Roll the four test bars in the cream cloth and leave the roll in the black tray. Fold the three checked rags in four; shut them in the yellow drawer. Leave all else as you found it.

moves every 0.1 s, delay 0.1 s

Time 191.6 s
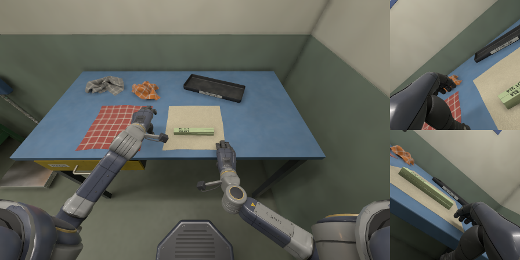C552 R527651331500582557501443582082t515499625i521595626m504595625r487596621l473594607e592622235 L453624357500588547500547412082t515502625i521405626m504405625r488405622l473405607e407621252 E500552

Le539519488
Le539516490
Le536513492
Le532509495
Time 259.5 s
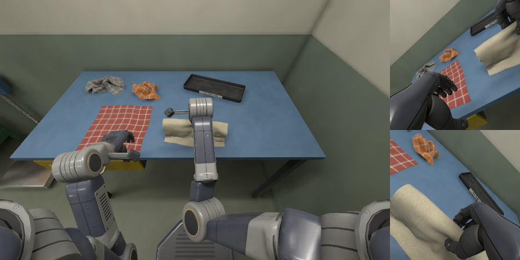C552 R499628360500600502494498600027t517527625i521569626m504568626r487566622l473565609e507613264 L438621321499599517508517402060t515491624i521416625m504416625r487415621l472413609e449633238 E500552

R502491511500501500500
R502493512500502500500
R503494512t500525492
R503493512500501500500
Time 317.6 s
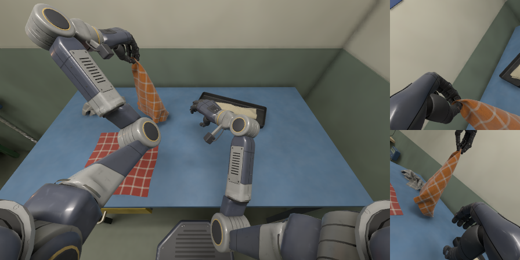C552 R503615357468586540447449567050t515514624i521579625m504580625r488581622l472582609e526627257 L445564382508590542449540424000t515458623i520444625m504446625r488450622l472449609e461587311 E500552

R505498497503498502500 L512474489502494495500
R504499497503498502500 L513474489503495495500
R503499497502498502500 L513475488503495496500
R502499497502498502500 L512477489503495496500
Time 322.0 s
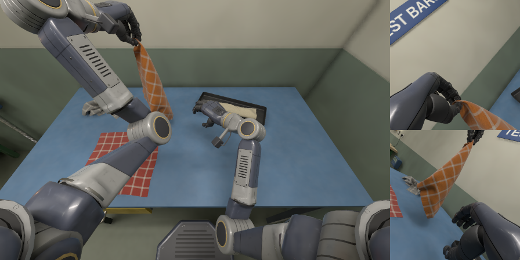C552 R506614356462582543446443562050t515514624i521579625m504580625r488581622l472582609e529628256 L454547375513586549465550421000t515458623i520444625m504446625r488450622l472449609e470581312 E500552

hold
hold
hold
hold
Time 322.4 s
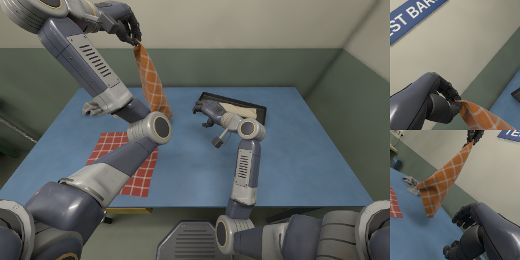C552 R506614356462582543446443562050t515514624i521579625m504580625r488581622l472582609e529628256 L454547375513586549465550421000t515458623i520444625m504446625r488450622l472449609e470581312 E500552

hold
hold
hold
hold
R505499500495501504500
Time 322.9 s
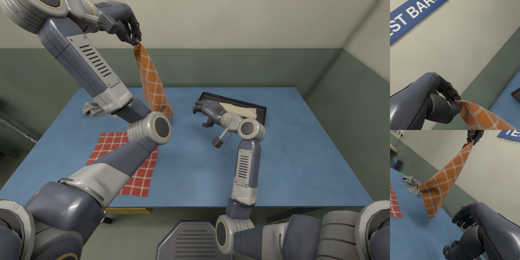C552 R506614356462582543446443562050t515514624i521579625m504580625r488581622l472582609e529628256 L454547375513586549465550421000t515458623i520444625m504446625r488450622l472449609e470581312 E500552

R511498501489502508500
R513498502487502509500
R513498502487502509500
R513498502486503509500
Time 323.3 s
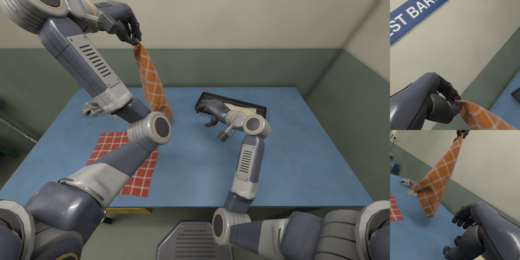C552 R509614356455583533453447570050t515514624i521579625m504580625r488581622l472582609e527626261 L454547375513586549465550421000t515458623i520444625m504446625r488450622l472449609e470581312 E500552

R512498502486503509500e491488521
R512498502487502509500e492488521
R512499502487502509500
R513499502487502509500
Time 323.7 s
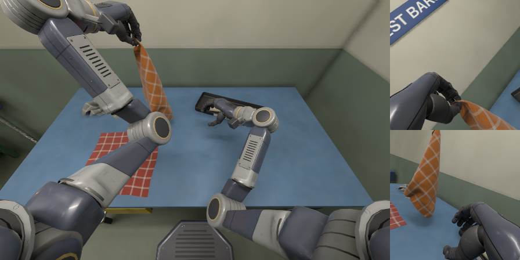C552 R514614357445581517463457582050t515514624i521579625m504580625r488581622l472582609e523622269 L454547375513586549465550421000t515458623i520444625m504446625r488450622l472449609e470581312 E500552

R513499502487502509500
R513499501487502509500
R513499501487503509500
R512499502487503509500
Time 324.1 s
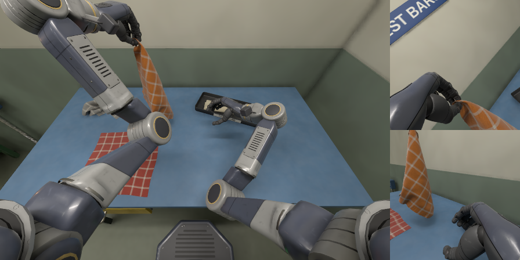C552 R519613357434575503471470591050t515514624i521579625m504580625r488581622l472582609e523618277 L454547375513586549465550421000t515458623i520444625m504446625r488450622l472449609e469581311 E500552

R512499502487502509500
R512499502487502509500
R513499501487502509500
R513500501487502509500
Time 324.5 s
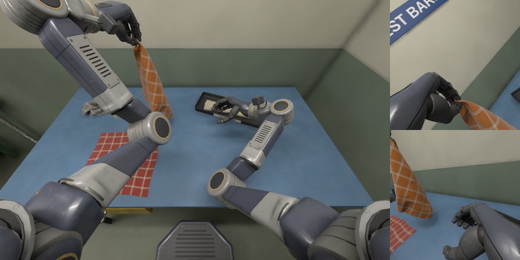C552 R524613358424564492477486596050t515514624i521579625m504580625r488581622l472582609e525614284 L454547375513586549465550421000t515458623i520444625m504446625r488450622l472449609e470581311 E500552

R511499501488502508500
R506499500492501505500
Re499496505
hold
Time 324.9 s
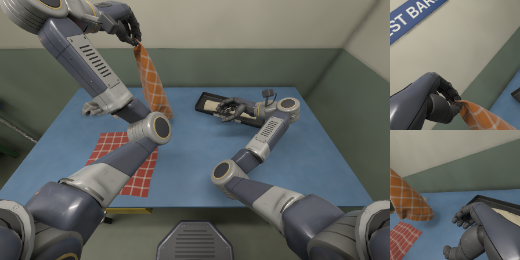C552 R528612359417553484480500598050t515514624i521579625m504580625r488581622l472582609e527612289 L454547375513586549465550421000t515458623i520444625m504446625r488450622l472449609e469581311 E500552

hold
R500499499
hold
R500500499
R500500500
R500500499
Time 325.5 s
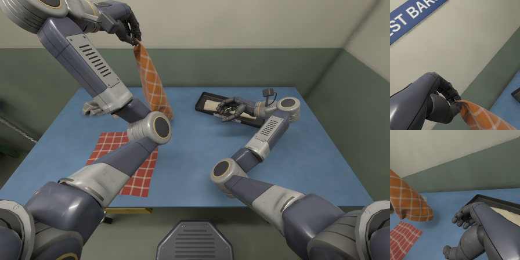C552 R528612359417553483481500598050t515514624i521579625m504580625r488581622l472582609e527611290 L454547375513586549465550421000t515458623i520444625m504446625r488450622l472449609e469580311 E500552

hold
hold
hold
hold
hold
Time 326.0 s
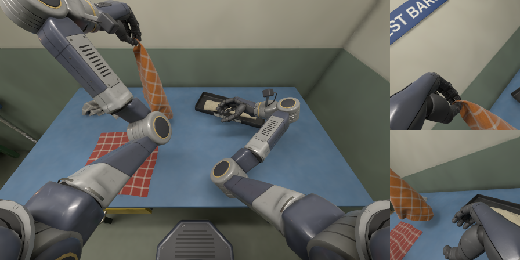C552 R528612359417553483481500598050t515514624i521579625m504580625r488581622l472582609e527611290 L454547375513586549465550421000t515458623i520444625m504446625r488450622l472449609e469580311 E500552

hold
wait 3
L500498499
L501493500500501500500
L502487500500502500500e494493504
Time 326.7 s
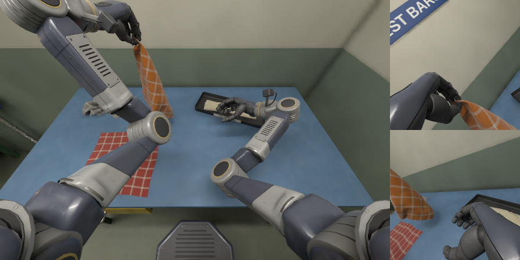C552 R528612359417553483481500598050t515514624i521579625m504580625r488581622l472582609e527611290 L454547375513586549464550421000t515458623i520444625m504446625r488450622l472449609e469580312 E500552

L503480500501503500500e489490506
L504475500501505499500e484485508
L507468499501507499500e480480509
L510463497502508499500e477477509
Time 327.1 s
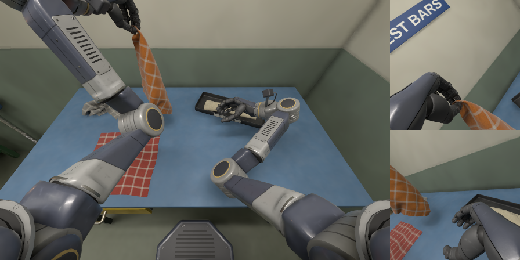C552 R528612359417553483481500598050t515514624i521579625m504580625r488581622l472582609e527611290 L456537376516586549460551424000t515458623i520444625m504446625r488450622l472449609e465575314 E500552

L513462495502509499500e477478507
L516464493502510499500e474477506
L519467491502511499500e475479504
L521473489501512498500e475484502
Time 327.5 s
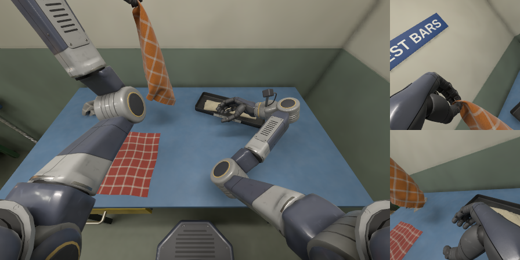C552 R528612359417553483481500598050t515514624i521579625m504580625r488581622l472582609e527611290 L462521374524584548450553432000t515458623i520444625m504446625r488450622l472449609e454564318 E500552

L522477487502513498500e475487501
R500500499 L523483487502514498500e475492500
L524488487502514498500e475495499
L523493487501514497500e474500498
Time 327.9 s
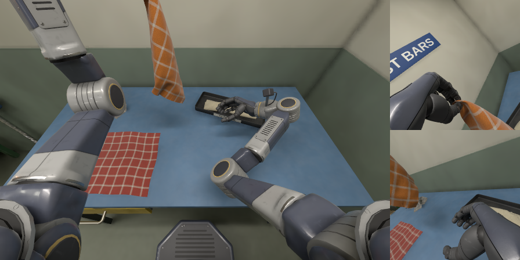C552 R528612359417553483481500598050t515514624i521579625m504580625r488581622l472582609e527611290 L473512369534583544438555444000t515458623i520444625m504446625r488450622l472449609e443558318 E500552

L522499486501515497500e472502497
L521504487502515498500e470506494
L520509488502515498500e470506493
L517514488501515497500e469508491
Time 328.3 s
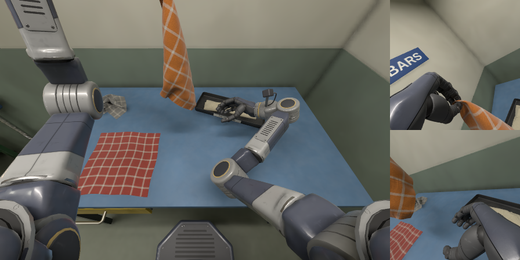C552 R528612359417553483481500598050t515514624i521579625m504580625r488581622l472582609e527611290 L483513364545581537429558460000t515458623i520444625m504446625r488450622l472449609e431558316 E500552

L514518489501514497500e466508488
L510521490501512497500e466508486
L506524491501511497500e466505484
L502525493501509497500e467503482
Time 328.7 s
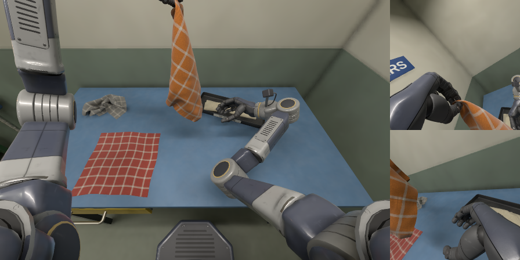C552 R528612359417553483481500598050t515514624i521579625m504580625r488581622l472582609e527611290 L489521359554579528424560475000t515458623i520444625m504446625r488450622l472449609e416561311 E500552

L497525496501506497500e467502479
L493525497501504497500e469499478
L489523499e471495477
L486520502500500498500e474493477
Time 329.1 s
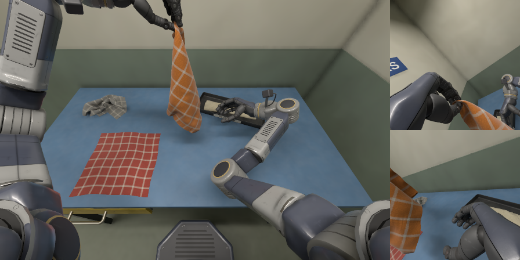C552 R528613359417553483481500598050t515514624i521579625m504580625r488581622l472582609e527611290 L487533358559577524425564481000t515458623i520444625m504446625r488450622l472449609e401562301 E500552

L483518504500498498500e477493478
L481515505501496498500e480492479
Re501499500 L481514505501495498500e483492480
L483512505500495499500e487493483
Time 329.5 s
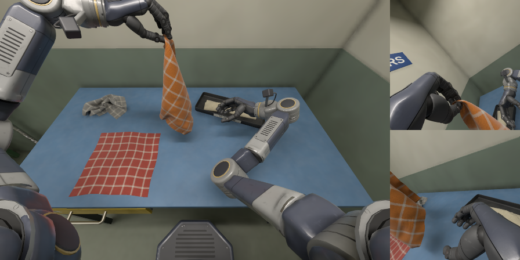C552 R528613359417553483481500598050t515514624i521579625m504580625r488581622l472582609e527611290 L479540361561575527428566479000t515458623i520444625m504446625r488450622l472449609e390558291 E500552

L484509505500495499500e491493487
L487506504500496500500e493492489
L491504503500497500500e495495492
L496501501
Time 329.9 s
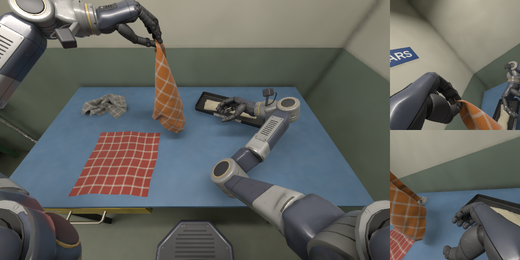C552 R528612359417553483481500598050t515514624i521579625m504580625r488581622l472582609e527611290 L472544363559574531430567474000t515458623i520444625m504446625r488450622l472449609e385554284 E500552

hold
hold
hold
hold
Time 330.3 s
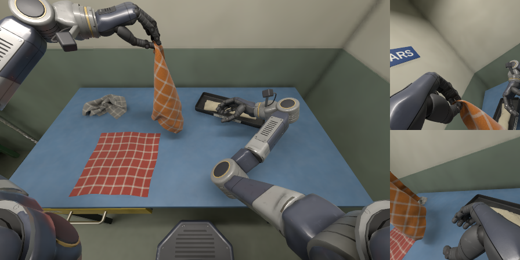C552 R528613359417553483481500598050t515514624i521579625m504580625r488581622l472582609e527611290 L471545364559574531431567473000t515458623i520444625m504446625r488450622l472449609e385554283 E500552

L502499498
hold
L502499498
hold
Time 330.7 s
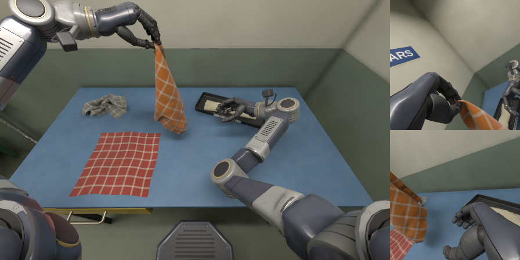C552 R528613359417553483481500598050t515514624i521579625m504580625r488581622l472582609e527611290 L471545364559574531431567473000t515458623i520444625m504446625r488450622l472449609e385554283 E500552

hold
hold
hold
hold
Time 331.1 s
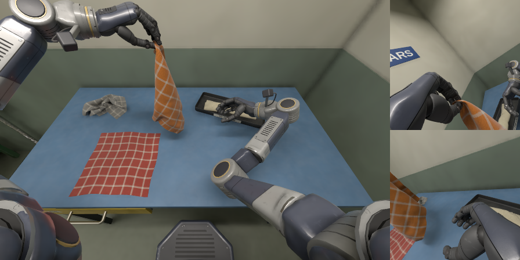C552 R528613359417553483481500598050t515514624i521579625m504580625r488581622l472582609e527611290 L471545364559574531430567473000t515458623i520444625m504446625r488450622l472449609e385554283 E500552

hold
hold
hold
hold
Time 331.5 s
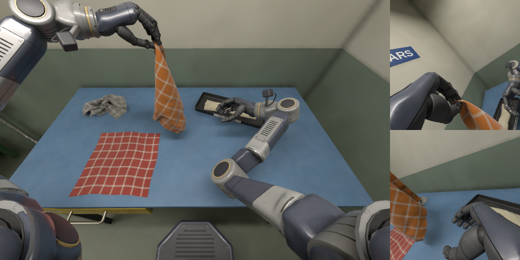C552 R528613359417553483481500598050t515514624i521579625m504580625r488581622l472582609e527611290 L471545364559574531430567473000t515458623i520444625m504446625r488450622l472449609e385554283 E500552

hold
hold
L503499495501502495500e501517503
L505500492502505490500e504536506
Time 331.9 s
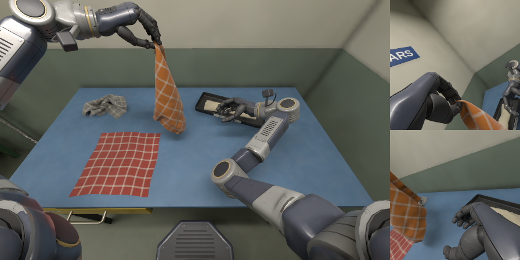C552 R528613359417553483481500598050t515514624i521579625m504580625r488581622l472582609e527611290 L472544363560574531431568474000t515458623i520444625m504446625r488450622l472449609e385554283 E500552

L506501492502506488500e508543508
L506501492502506488500e512542509
L506501491502506489500e513538507
L507501491502506489500e514534506
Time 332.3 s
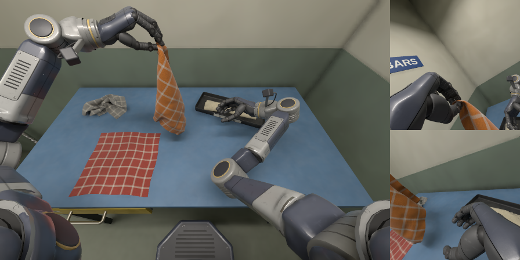C552 R528612359417553483481500598050t515514624i521579625m504580625r488581622l472582609e527611290 L474544360575560528442580482000t515458623i520444625m504446625r488450622l472449609e388571285 E500552

L507500491502506488500e517534506
L506501491502507488500e518532505
L506502491502507489500e517527504
L507501492502506489500e519527504
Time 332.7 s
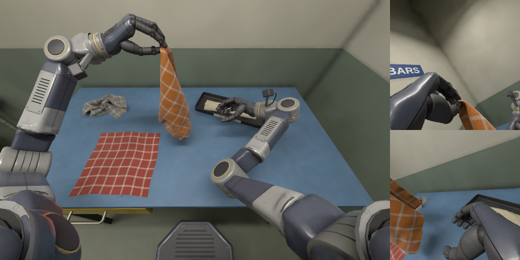C552 R528612359417553483481500598050t515514624i521579625m504580625r488581622l472582609e527611290 L477545356587545521456589489000t515458623i520444625m504446625r488450622l472449609e394586287 E500552

L507501492502506489500e523529504
L507501492502506488500e523526503
L507501492502506488500e524524502
L506501492501506489500e525522502
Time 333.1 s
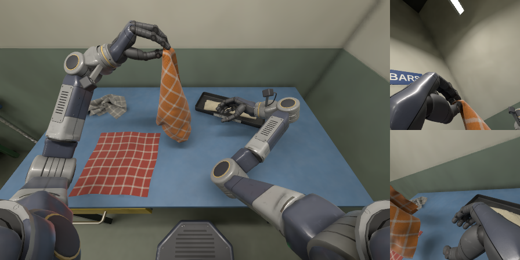C552 R528612359417553483481500598050t515514624i521579625m504580625r488581622l472582609e527611290 L480544353595528514472596496000t515458623i520444625m504446625r488450622l472449609e403598288 E500552

L504501494501504494500e516513502
hold
L501499499500500500500
hold
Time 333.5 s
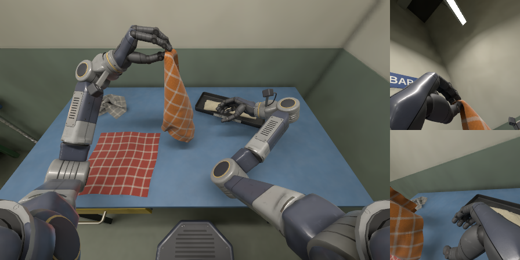C552 R528612359417553483481500598050t515514624i521579625m504580625r488581622l472582609e527611290 L481545351597521510479598498000t515458623i520444625m504446625r488450622l472449609e410604289 E500552

hold
hold
hold
hold
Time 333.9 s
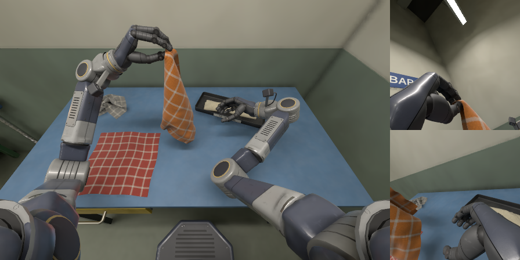C552 R528612359417553483481500598050t515514624i521579625m504580625r488581622l472582609e527611290 L481545352597521510479598498000t515458623i520444625m504446625r488450622l472449609e410604289 E500552

hold
hold
hold
hold
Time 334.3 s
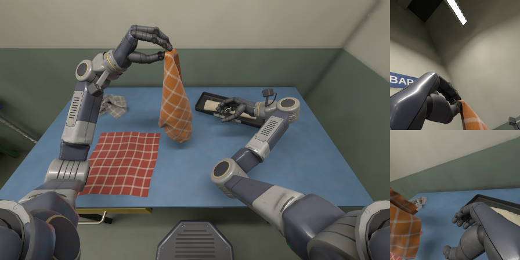C552 R528612359417553483481500598050t515514624i521579625m504580625r488581622l472582609e527611290 L481545352597521510479598498000t515458623i520444625m504446625r488450622l472449609e410604289 E500552

hold
hold
hold
hold
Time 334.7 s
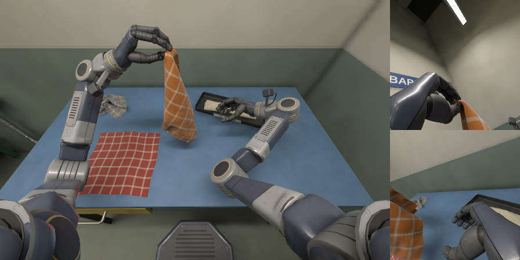C552 R528612359417553483481500598050t515514624i521579625m504580625r488581622l472582609e527611290 L481545352597521510479598498000t515458623i520444625m504446625r488450622l472449609e410604289 E500552

hold
hold
hold
hold
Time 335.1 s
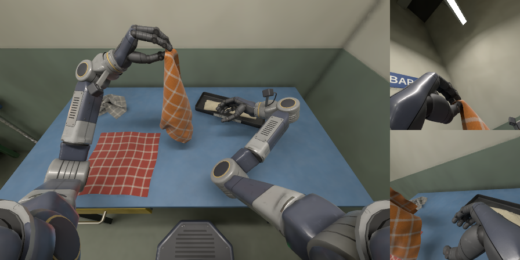C552 R528612359417553483481500598050t515514624i521579625m504580625r488581622l472582609e527611290 L481545352597521510479598498000t515458623i520444625m504446625r488450622l472449609e410604289 E500552

hold
hold
hold
hold
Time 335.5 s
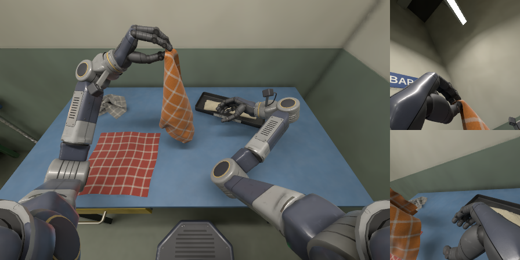C552 R528612359417553483481500598050t515514624i521579625m504580625r488581622l472582609e527611290 L481545352597521510479598498000t515458623i520444625m504446625r488450622l472449609e410604289 E500552

hold
hold
hold
hold
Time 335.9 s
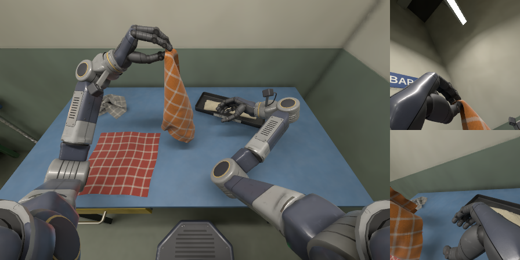C552 R528612359417553483481500598050t515514624i521579625m504580625r488581622l472582609e527611290 L481545352597521510479598498000t515458623i520444625m504446625r488450622l472449609e410604289 E500552

hold
hold
hold
hold
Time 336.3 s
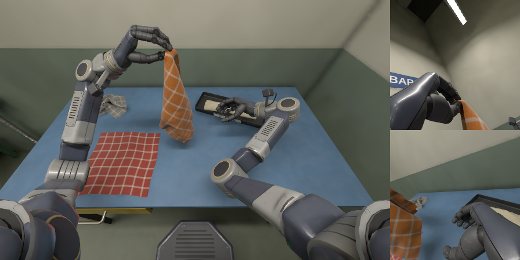C552 R528612359417553483481500598050t515514624i521579625m504580625r488581622l472582609e527611290 L481545352597521510479598498000t515458623i520444625m504446625r488450622l472449609e410604289 E500552

hold
hold
hold
hold
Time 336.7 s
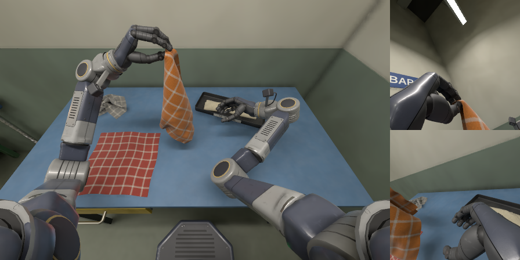C552 R528612359417553483481500598050t515514624i521579625m504580625r488581622l472582609e527611290 L481545352597521510479598498000t515458623i520444625m504446625r488450622l472449609e410604289 E500552

hold
hold
hold
hold
